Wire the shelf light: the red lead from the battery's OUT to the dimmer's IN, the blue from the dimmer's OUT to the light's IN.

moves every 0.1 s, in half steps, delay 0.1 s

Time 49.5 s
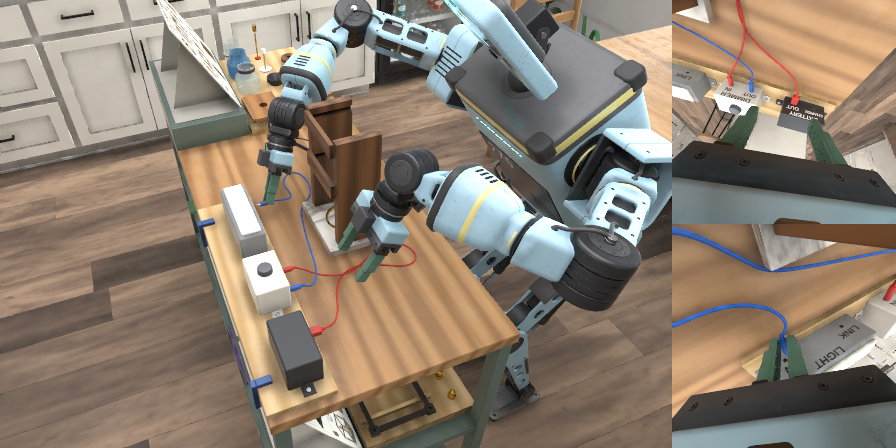C542 R453718509476584451536461415010e506644596 L502687428453588490537509408070e588649386

R485504504
R489500499
R488500497
R487500494
R487502494499502502500
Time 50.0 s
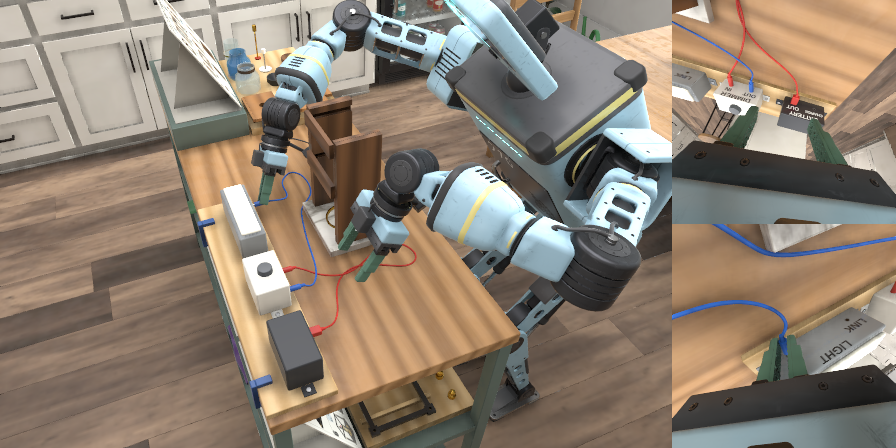C542 R450719509476584451535461415011e505645594 L502687428453588490537509408070e588649386

R483500494498502504500
R479500492
R476500491498502504500
R477502492
hold
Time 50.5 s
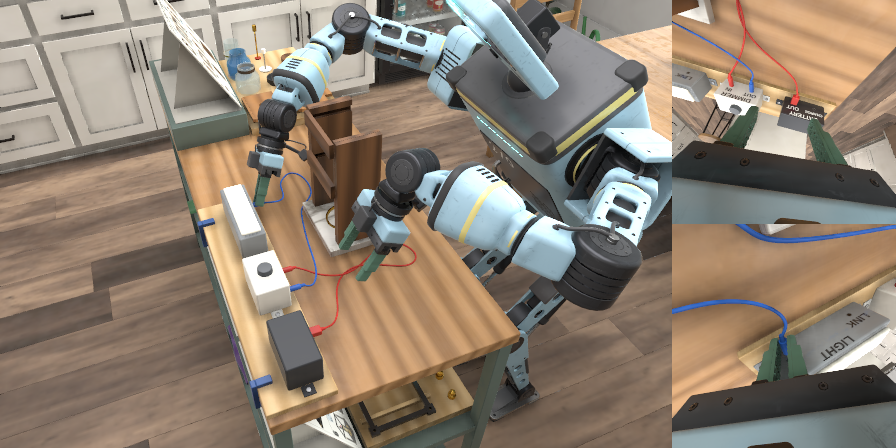C542 R448719508475584451535461415010e504647592 L502687428453588490537509408070e588649386

R485500495
hold
R486500496
R495500497
R503500499
R504500500e502502510
Re501504507
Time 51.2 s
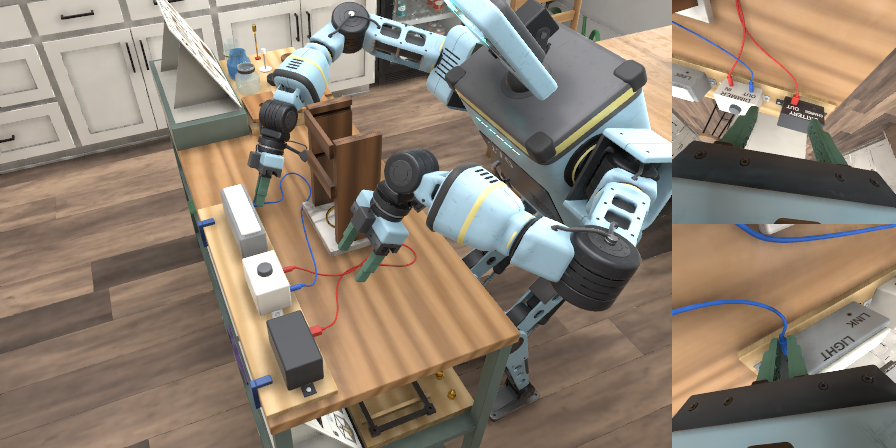C542 R448719508473583451534461415010e505646593 L502687427454588490537509408070e588649386

hold
hold
R503500499500498500514
hold
hold
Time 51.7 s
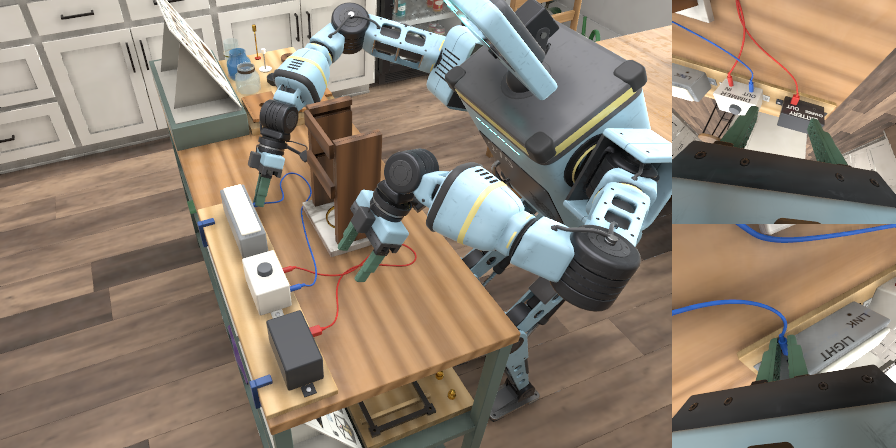C542 R448719507473583451535461415024e505646594 L502687428453588490537509408070e588649386

hold
R501496503
R507482512
R515466525500500500515
R519446540
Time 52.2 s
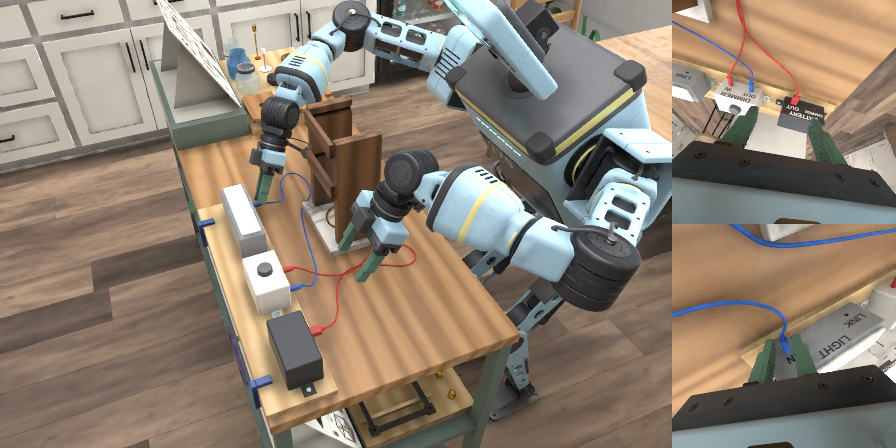C542 R450714511473583451535461415031e506644597 L502687427453588490537509408070e588649386

R521436554501500498530
R518438566509500500500
R512444574517498501517
R507448580522498501500
R504454581522498501500
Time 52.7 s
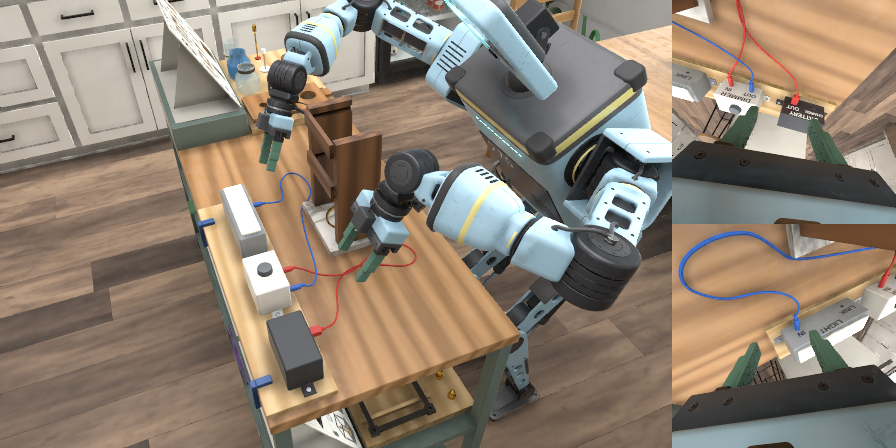C542 R453699528473587459536470412070e515637611 L502687427453588490537509408070e588649386

R502466567522498501500
R501478549520498500500
R500488524513500500500
R498496508
R499500502502500501500
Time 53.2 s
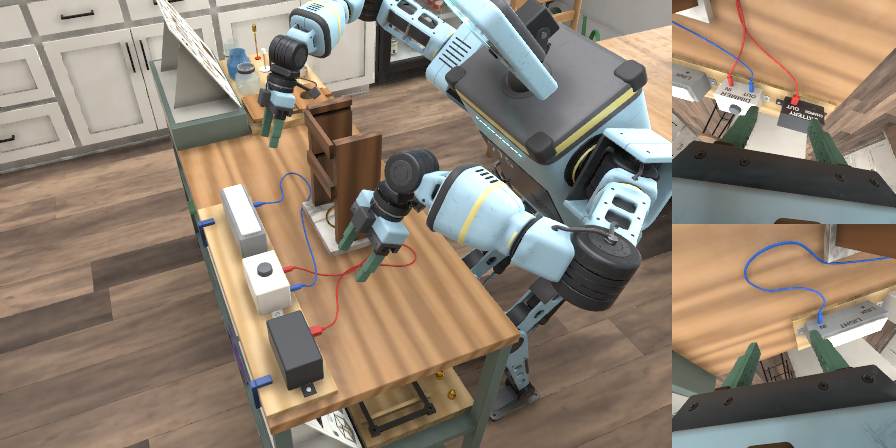C542 R454694539472591471537482409070e518634614 L502687427453588490537509408070e589649386

hold
hold
hold
hold
hold
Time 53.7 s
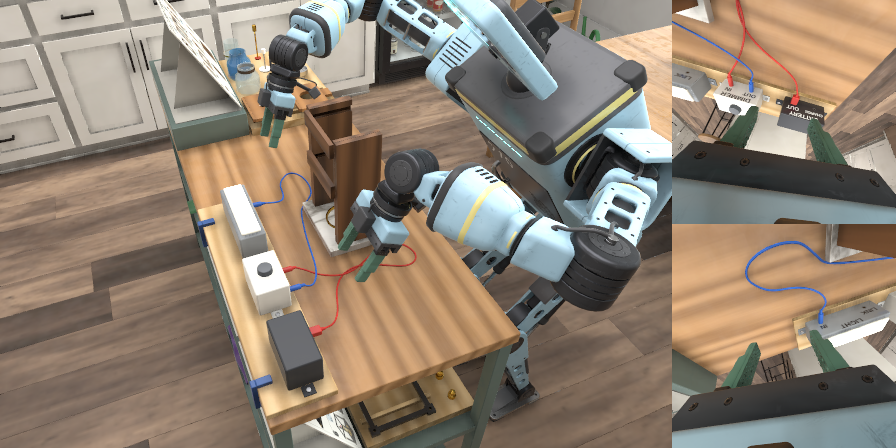C542 R454694539472591471537482409070e518634614 L502687428453588490537509408070e588649386

hold
hold
hold
hold
hold
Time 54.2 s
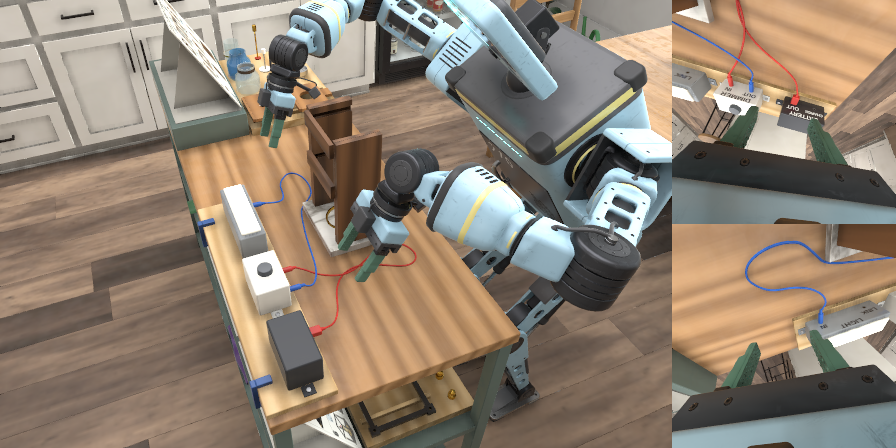C542 R454694539472591471537482409070e518634614 L502687428453588490537509408070e588649386

done
